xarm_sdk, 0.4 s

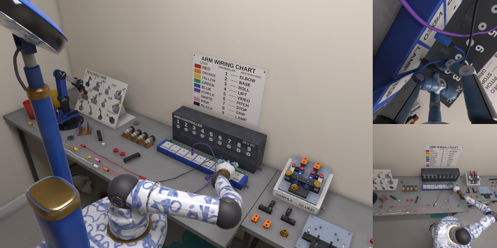R 663 -59 877, 87 32 -38, 35 13 93, 23, tips 0 28 102, 13 8 146, -13 8 147. Base. Camera -380 -597 1841, 67 52 -53, 62 -79 1
arm.set_servo_cartesian([662.9, -58.9, 877.1, 112.1, -0.2, 110.3])
arm.set_gripper_position(141)
arm.move_thumb(0.0, 28.5, 102.3)
arm.move_index(13.2, 7.8, 146.2)
arm.move_middle(-13.4, 7.7, 146.8)
base.move(0.0, 0.0, 0.0)

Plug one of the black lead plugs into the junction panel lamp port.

arm.set_servo_cartesian([663.0, -58.7, 877.1, 112.1, -0.2, 110.3])
arm.set_gripper_position(50)
arm.move_thumb(0.0, 28.4, 101.9)
arm.move_index(1.2, 0.3, 141.2)
arm.move_middle(-1.9, 0.7, 141.3)
base.move(0.1, -0.1, 0.0)
